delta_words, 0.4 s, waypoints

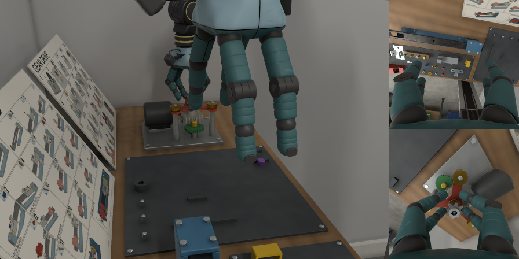R -24 312 973, 0 100 1, -86 0 50, 19, tips 18 -19 130, 19 17 129, -19 24 131, -19 -23 131. L 36 130 338, 0 100 0, -31 0 95, 112, tips 19 66 131, 19 -66 131, -19 -66 131, -19 66 131. Base. Camera 1286, -1 39 92, 100 2 0

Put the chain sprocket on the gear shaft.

R right 1 down 12 open 1t500500500i500500500m500493498r500507498 L right 0 tipaway 0 B500500500
